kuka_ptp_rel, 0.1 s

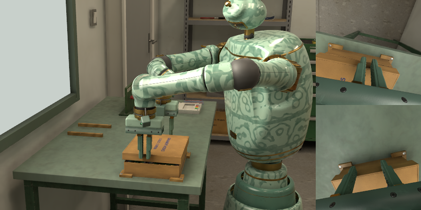R joints 97 -2 -87 81 -134 113 -21, 479 80 873, 0 0 -100, -91 41 0, 54. L joints 117 43 -115 83 -105 91 -105, 590 295 884, 1 1 -100, 91 -41 0, 12. Torso joints 227. Base. Camera 851 1479 1367, -24 -94 -26, -97 25 0

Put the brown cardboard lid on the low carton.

R: PTP_REL {A1 -0.35, A2 -0.36, A3 -0.23, A4 -0.59, A5 -0.13, A6 -0.39, A7 -0.02}
R: GRIP(53.9)
L: PTP_REL {A1 -0.45, A2 0.12, A3 -0.02, A4 -0.26, A5 -0.02, A6 -0.43, A7 -0.15}
L: GRIP(11.9)
